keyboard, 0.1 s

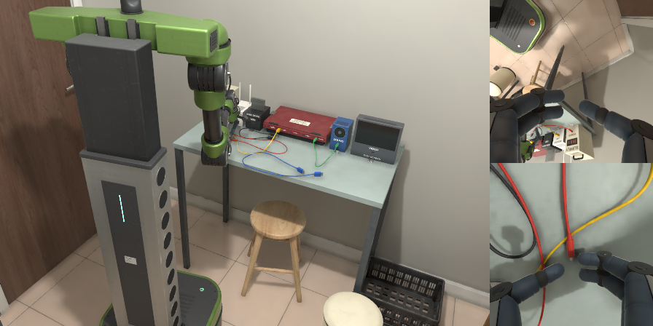R -45 974 1794, -5 100 2, -42 0 -91, 16, tips 0 -17 129, 12 16 131, -12 16 131. L -546 803 1788, 29 95 12, -39 0 92, 18, tips 0 18 129, 12 -17 130, -12 -17 130. Base. Camera 1003, 1 53 85, 100 -2 0

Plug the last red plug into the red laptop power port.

R> f6
